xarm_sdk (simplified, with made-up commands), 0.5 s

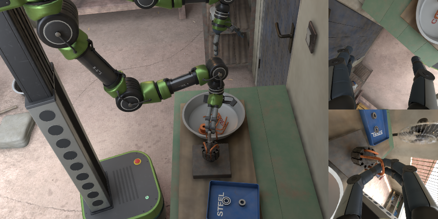R 490 -370 200, -44 -68 -59, -32 -49 81, 0, tips 0 -9 144, 12 6 146, -12 6 146. L 735 40 255, 27 -6 -96, -94 -25 -24, 126, tips 0 75 145, 12 -74 147, -12 -74 147. Base. Camera 226 -1173 1232, 9 69 -72, 95 -26 -14
right.set_servo_cartesian([490.1, -370.4, 200.0, 126.0, -0.4, -33.0])
right.set_gripper_position(0)
right.move_thumb(0.0, -9.0, 143.9)
right.move_index(11.5, 5.9, 145.8)
right.move_middle(-11.5, 6.5, 145.5)
left.set_servo_cartesian([734.5, 40.4, 254.9, -165.9, -7.1, -76.7])
left.set_gripper_position(850)
left.move_thumb(0.0, 75.2, 145.4)
left.move_index(11.5, -74.1, 146.5)
left.move_middle(-11.5, -74.1, 146.5)
base.move(0.0, 0.0, 0.0)

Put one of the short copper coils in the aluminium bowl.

right.set_servo_cartesian([505.9, -299.2, 216.1, 134.8, 0.2, -17.0])
right.move_thumb(0.0, 2.3, 139.2)
right.move_index(11.5, -3.3, 141.9)
right.move_middle(-11.5, -1.4, 142.1)
left.set_servo_cartesian([734.6, 40.6, 254.9, -165.9, -7.1, -76.7])
base.move(-0.2, 0.0, 0.0)
